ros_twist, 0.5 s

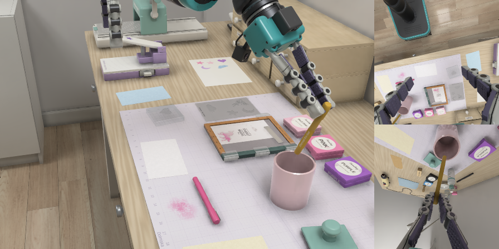R 790 -58 1028, 33 -67 -67, 92 38 8, 13. L 505 260 1054, 0 0 -100, 0 100 0, 116. Camera 423 -580 1340, 24 83 -51, 96 -27 1

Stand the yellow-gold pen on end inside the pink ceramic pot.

right_twist: {linear: {x: 0.002, y: 0.017, z: -0.138}, angular: {x: -0.01, y: -0.02, z: 0.02}}
right_gripper: {position: 0.000}
left_twist: {linear: {x: 0.000, y: 0.000, z: 0.000}, angular: {x: 0.00, y: 0.00, z: 0.00}}
left_gripper: {position: 0.116}
